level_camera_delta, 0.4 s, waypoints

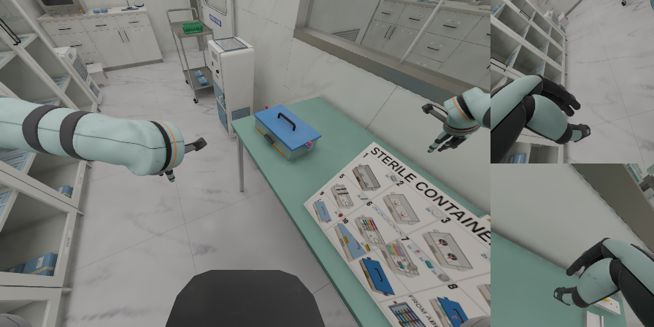R 655 413 388, 0 100 0, 100 0 9, 13, tips 13 22 105, 13 57 105, 6 37 62. L -206 350 244, -1 100 0, 76 0 -65, 24, tips 12 -21 105, 18 -57 105, 4 -57 105. Base. Head 0 44. Camera 580, -1 78 62, 100 1 0

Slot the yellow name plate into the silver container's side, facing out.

R494498504500500500501t500499500i499500501m500500500 L496502502499499499501t500501499i500501500m500499500 B461453448
